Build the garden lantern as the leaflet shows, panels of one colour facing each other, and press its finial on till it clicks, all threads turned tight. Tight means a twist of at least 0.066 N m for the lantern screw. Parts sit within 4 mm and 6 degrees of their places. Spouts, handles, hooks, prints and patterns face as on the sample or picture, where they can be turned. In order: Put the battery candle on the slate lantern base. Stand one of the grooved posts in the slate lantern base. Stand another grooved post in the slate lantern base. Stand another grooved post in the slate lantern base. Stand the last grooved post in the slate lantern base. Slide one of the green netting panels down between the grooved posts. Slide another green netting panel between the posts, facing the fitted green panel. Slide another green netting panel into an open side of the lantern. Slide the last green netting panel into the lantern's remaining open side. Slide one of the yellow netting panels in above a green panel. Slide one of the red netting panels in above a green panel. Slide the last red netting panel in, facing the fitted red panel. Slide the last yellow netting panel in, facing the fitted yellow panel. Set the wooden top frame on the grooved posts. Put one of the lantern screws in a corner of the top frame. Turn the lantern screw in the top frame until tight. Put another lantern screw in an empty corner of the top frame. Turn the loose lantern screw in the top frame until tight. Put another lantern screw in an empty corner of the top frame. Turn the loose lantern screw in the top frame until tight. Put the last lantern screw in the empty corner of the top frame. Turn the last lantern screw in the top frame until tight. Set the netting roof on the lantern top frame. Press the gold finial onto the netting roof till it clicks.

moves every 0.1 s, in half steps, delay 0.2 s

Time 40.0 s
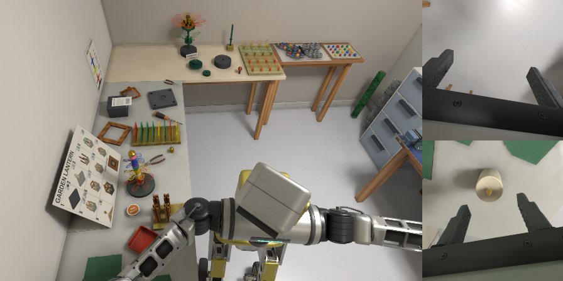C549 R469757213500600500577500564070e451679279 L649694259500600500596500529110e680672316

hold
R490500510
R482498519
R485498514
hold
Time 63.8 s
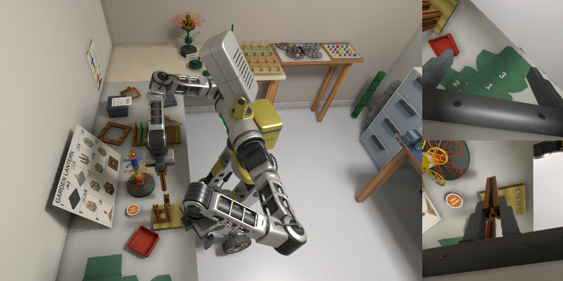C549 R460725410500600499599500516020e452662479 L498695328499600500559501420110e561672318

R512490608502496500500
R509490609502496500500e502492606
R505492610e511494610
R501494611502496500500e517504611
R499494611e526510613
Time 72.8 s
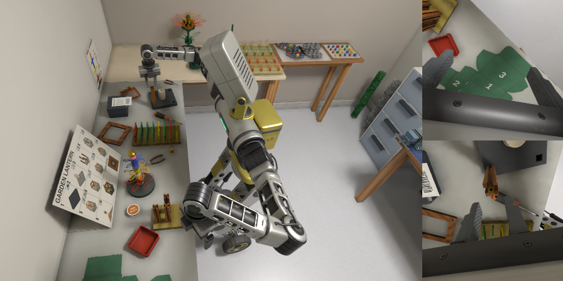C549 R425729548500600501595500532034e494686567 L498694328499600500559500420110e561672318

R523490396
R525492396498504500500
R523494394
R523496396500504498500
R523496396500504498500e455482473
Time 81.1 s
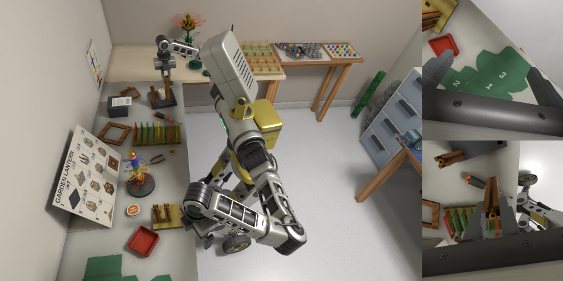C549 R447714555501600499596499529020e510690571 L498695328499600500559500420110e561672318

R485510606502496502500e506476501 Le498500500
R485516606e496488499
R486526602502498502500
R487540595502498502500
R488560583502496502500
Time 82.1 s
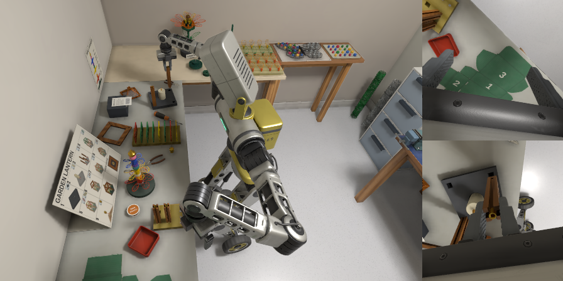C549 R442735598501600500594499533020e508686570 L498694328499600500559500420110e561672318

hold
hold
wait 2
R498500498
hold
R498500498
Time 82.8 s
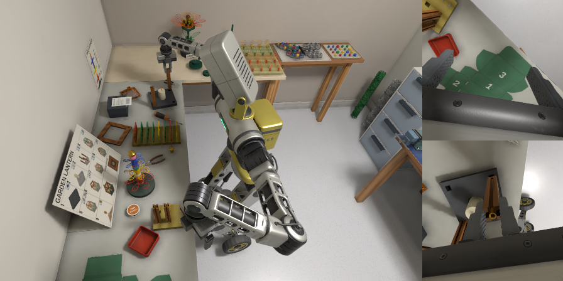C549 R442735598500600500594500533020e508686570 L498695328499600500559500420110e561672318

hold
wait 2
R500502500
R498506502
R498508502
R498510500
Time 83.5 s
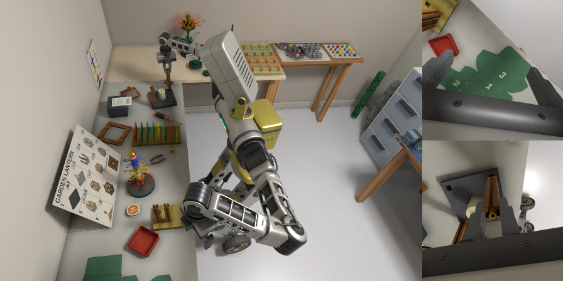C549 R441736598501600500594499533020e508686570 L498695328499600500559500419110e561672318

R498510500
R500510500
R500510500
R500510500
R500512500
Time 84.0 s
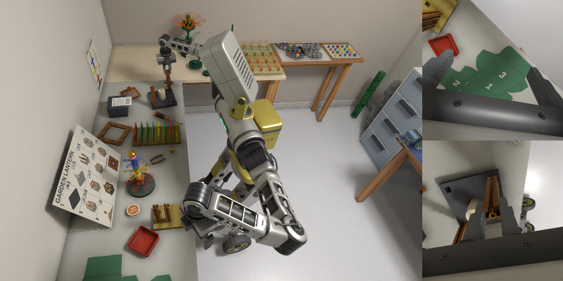C549 R441738598500600500594500533020e508686570 L498694328499600500559500420110e561672318

R500516500
R500516500
R500518500
R500520500
R500520500
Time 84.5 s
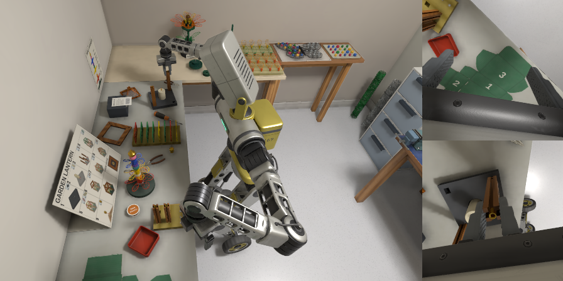C549 R441740598500600501594500533020e508686570 L498695328499600500559501419110e561672318

R500520502
R500522502
R500526500
R498530500
R498536500
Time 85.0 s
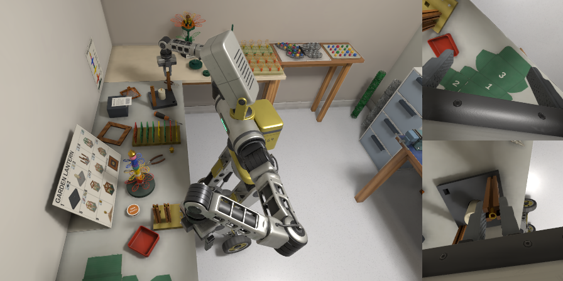C549 R441741598500600501594500533020e508686570 L498695328499600500559501419110e562672318

R498540500
R498540500
R497506505
R497506503
hold
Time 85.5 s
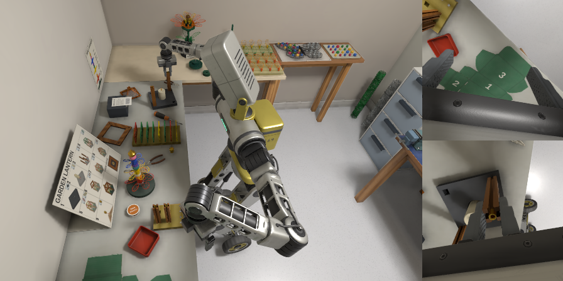C549 R441742598500600500594500533020e507686570 L498695328499600500559501420110e562672318

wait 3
R500502500
hold
hold
L500502500
R500500500
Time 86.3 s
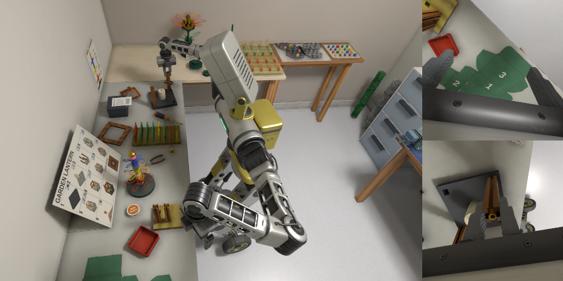C549 R441742598501600500594499533020e507686570 L498695328499600500559500420110e561672318

hold
hold
L500500500
R500500500500500500514
hold
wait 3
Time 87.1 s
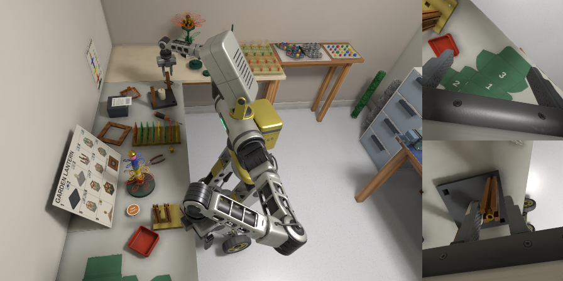C549 R441742598501600500594499533034e507686570 L498695328499600500559500420110e562672318

hold
hold
hold
R500502502500500500476
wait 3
R500502500
hold
hold
R502504502
R504506501
R504508501
R504508501
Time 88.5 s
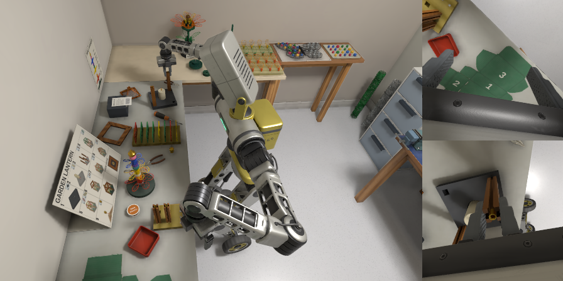C549 R441742598500600500594500533020e508686570 L498695328499600500559500420110e562672318

hold
hold
R498502500500500500500
hold
hold
hold
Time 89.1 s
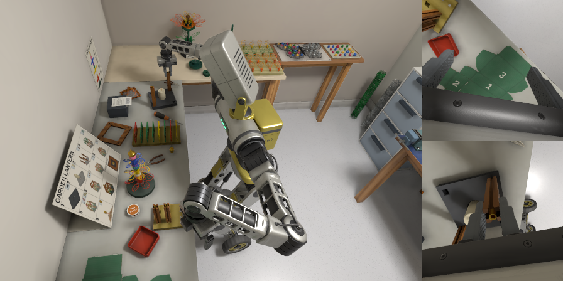C549 R442742598500600500594500533020e508686570 L498695328499600500559500419110e562672318

R500500500
hold
hold
hold
R500500500500500500514
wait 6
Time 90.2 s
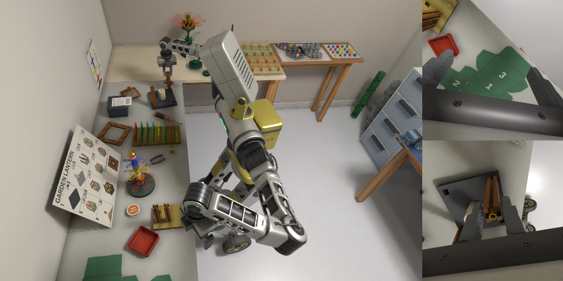C549 R441742598500600500594500533034e508685570 L498695328499600500559500419110e562672318

hold
R502482502500500498500
R502462498
R501446479
R500440455500502500500
R500448430500504500500
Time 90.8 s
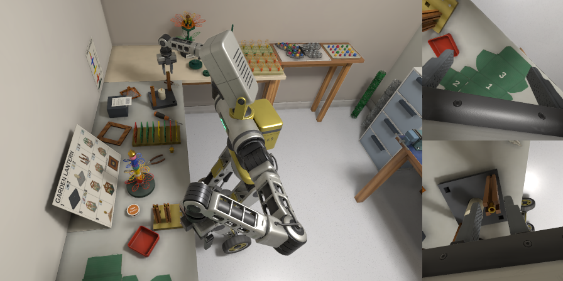C549 R442733595500600500594500533034e509685570 L498695328500600500559500420110e562672318

R499462408500506500500
R499472398500506498500
R501474395500506498500
R501478395498506500500
R498480394498506500500
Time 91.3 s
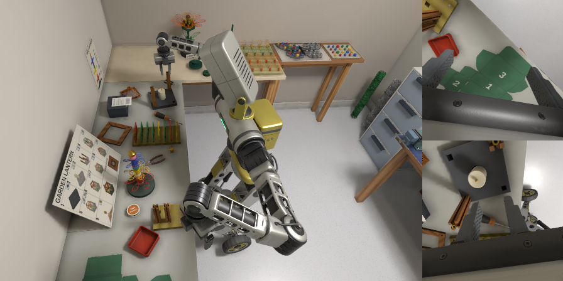C549 R442724573501600501596499529034e512684571 L498695328500600500559500420110e561672318

R498480394e475508500
R498480394498504498500
R499480396498506498500
R500482393500506498500
R500484393500506500500
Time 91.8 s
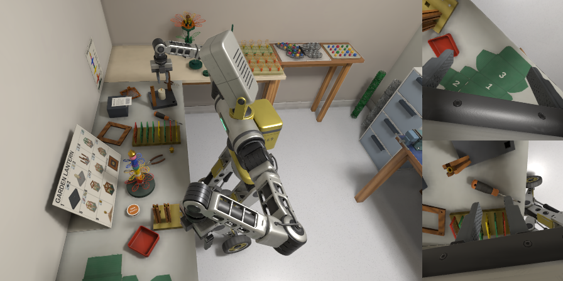C549 R442718544500600500597500524034e506685570 L498695328500600500559500420110e561672318

R499484396498506500500
R501482395498506498500
R501482395500506498500
R498484394500506500500
R498484394498506500500
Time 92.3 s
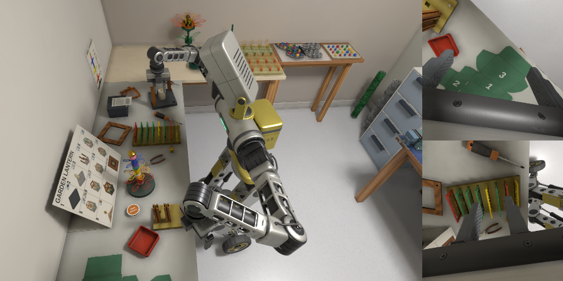C549 R442714516501600501598499518034e488685564 L498695328499600500559500420110e561672318

R499484396498506500500e424486448
R501484395500506500500e425482441
R500482393500506500500e427474433
R500484393498506498500e440460434
R499484396498506500500e447456430
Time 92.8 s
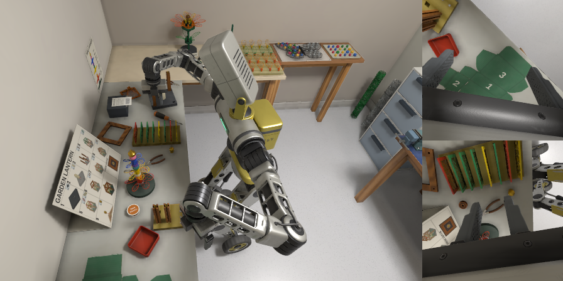C549 R442709484501600501599499513034e467681549 L497695328499600500559500419110e561672318

R499484396498506500500e453450422
R500484393500506500500e458450417
R499484396500506500500e461464412
R499484396498504500500e466474407
R499484396498504500500e472478406
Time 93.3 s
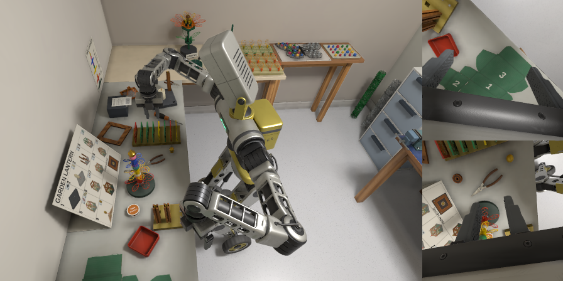C549 R442704455501600501600499507034e455668527 L498695328499600500559500420110e561672318

R501484395498506500500e480478402
R500486393498506500500e487480400
R500490393500506500500e495484399
R500494393500506500500e501488397
R501502395498506500500e507494398
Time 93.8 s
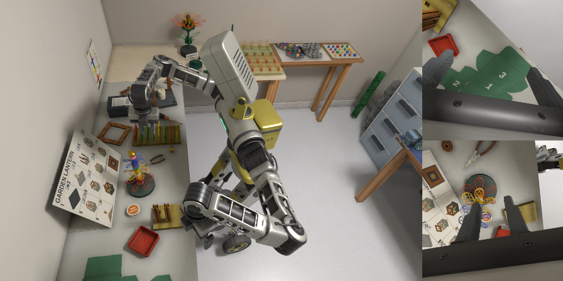C549 R442701429501600500600499502034e450662499 L498695328500600500559500420110e561672318

R499510396498504500500e514500398
R499520398498504502500
R500534402498506502500
R498554410500506500500
R499570422500504500500
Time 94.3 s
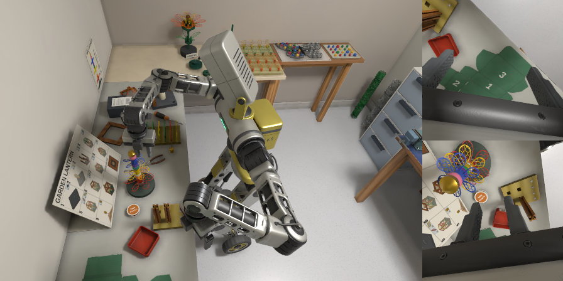C549 R443705401501600500600499497034e454663471 L498695328499600500559500420110e562672318

R499582443
R498588464
R497578480498502500500
R500558492
R502530498
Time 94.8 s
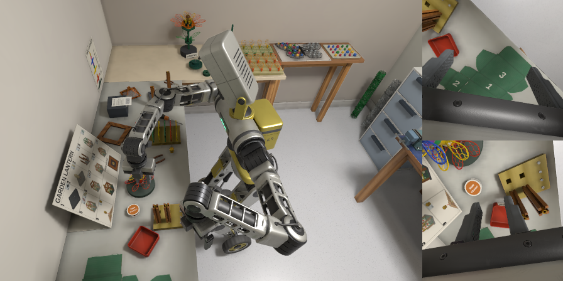C549 R443725387501600500600499495034e458675458 L498695328500600500559500419110e562672318

hold
hold
hold
B500500505
R500500500 B500500519
L502500500 B500500537
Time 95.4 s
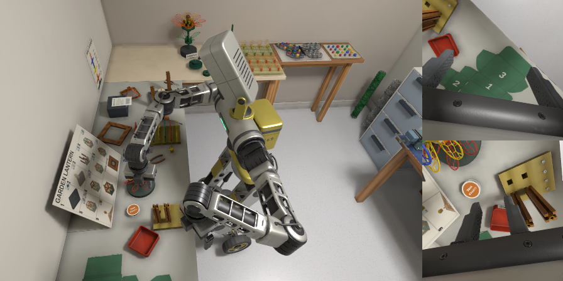C549 R443729386501600499600499496034e458677457 L499695328500600500560500420110e562672318

R502500498 B500500550
R502500498 L503500497 B500500551
B500500541
B500500523
L497500503
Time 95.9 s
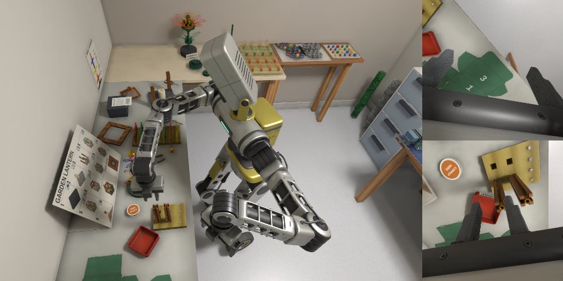C549 R454729370501600500599499511034e457677442 L518695321499600500572501430110e583672322

R498500502
R498500502 L496500501
hold
hold
R500498500
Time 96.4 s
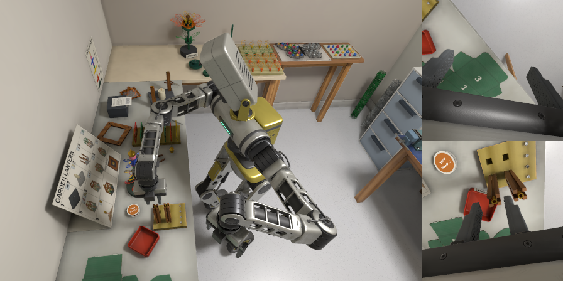C549 R455729369501600500599499512034e457677442 L519695321499600500572500431110e584672322

R501488496500498500500
R504482491500498502500
R504502491500498502500
R501526496
R500524498
hold
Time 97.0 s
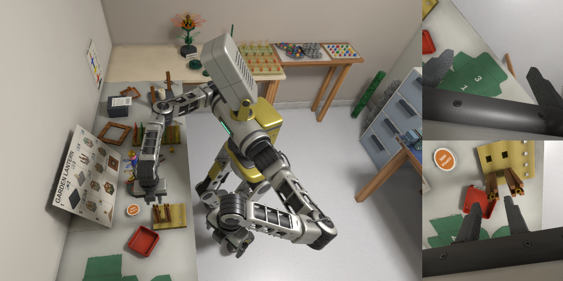C549 R455729368500600500599500513034e459678440 L519695321499600500572500431110e584672322

hold
hold
R500514502
R500526502
R500534500
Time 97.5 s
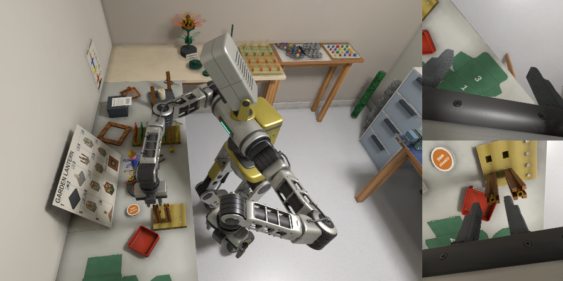C549 R456733368500600500599500513034e458679440 L519695321499600500572500431110e584672322

R500536500
R500534500
R500528500
R500516500
R500506500
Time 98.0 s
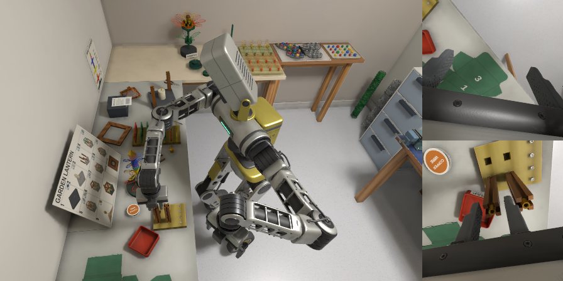C549 R455741368500600500599500513034e458684440 L519695321499600500572500431110e584672322

hold
hold
R500500500500500500476
hold
hold
hold
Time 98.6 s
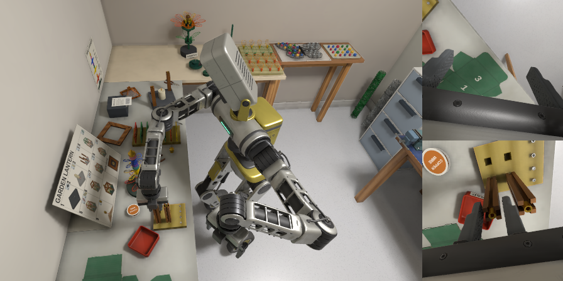C549 R456741368500600500599500513020e458684440 L519695321499600500572500431110e584672322

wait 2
R500482500
R500464502
R502452508e495468507
R506448517500498500500
R516444542
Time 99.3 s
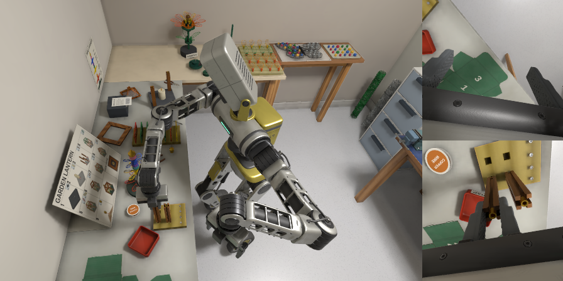C549 R456735369500600500599500513020e457680441 L519695321499600500572500431110e584672322

R523442564500496500500
R523444583500494500500
R521446590502494500500
R515448593502494498500e467468579
R507448593502492498500
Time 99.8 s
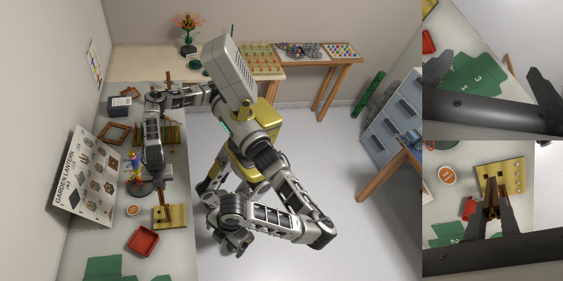C549 R461720386499600499598501518020e448672457 L519695321499600500572500431110e584672322

R497448595502492500500
R487450593502492500500
R476450592502492500500
R465452588502492500500e492484588
R452456585500492500500e503470592
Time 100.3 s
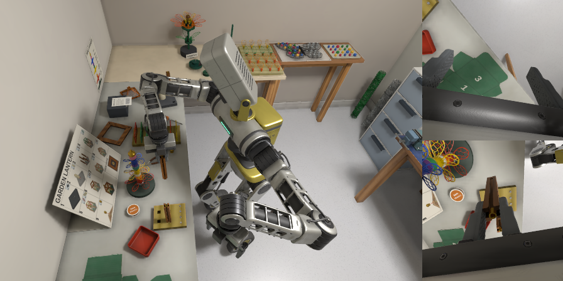C549 R459706411500600500597500525020e442666480 L519695321499600500572500431110e584672322

R443462581500492500500e506478587
R431474575502492500500e508488580
R421486567502492500500e509494568
R417506560500494500500e507508556
R417528552500494500500e500526545
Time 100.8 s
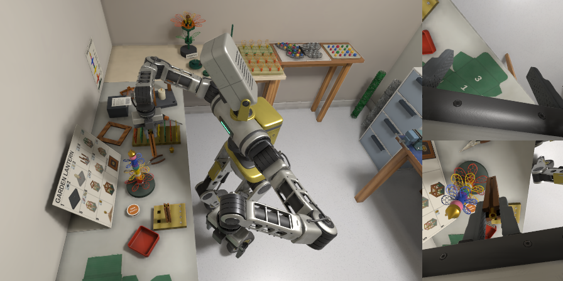C549 R442698432500600500595500532020e443662502 L519695321499600500572500431110e584672322

R431556538e497532533
R450574524500496502500
R472572513
R489556505
R498530500500500500500
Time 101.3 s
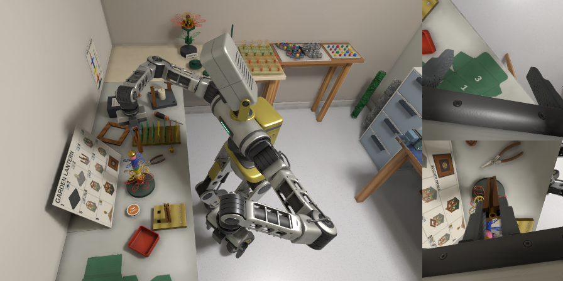C549 R426712441500600500593500536020e442670511 L519695321499600500572500431110e584672322

R500508500
hold
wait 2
B500500499
B500500494
R500500500 B500500485
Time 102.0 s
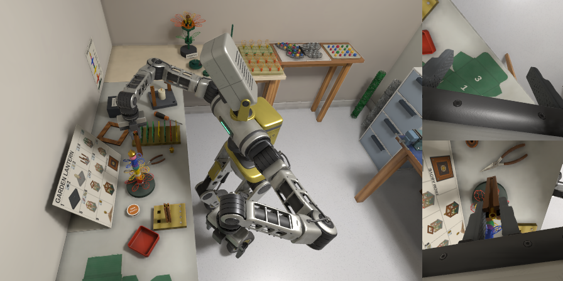C549 R426716441500600500593500536020e442672511 L519695321499600500572500431110e584672322

B500500475
L498500500 B500500464
R500500502 B500500454
B500500445
R500500502 L498500502 B500500438
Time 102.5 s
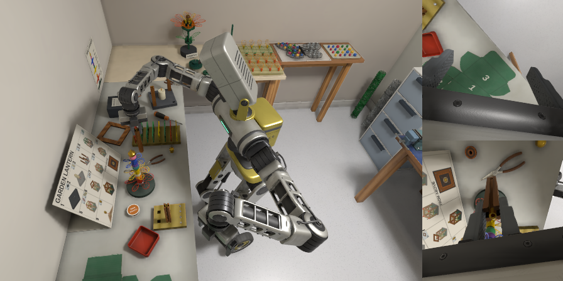C549 R426716452500600500596500527020e450672522 L508695324499600500566500425110e570672319

B500500432
R500500502 B500500427
B500500423
B500500421
B500500421
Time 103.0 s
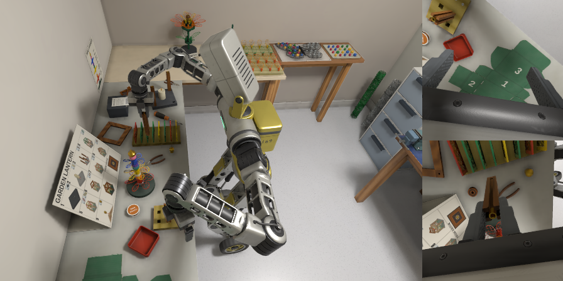C549 R432716487500600500600500499020e473672546 L475695341500600500542500409110e536672318

B500500422
B500500424
B500500428
B500500433
B500500440
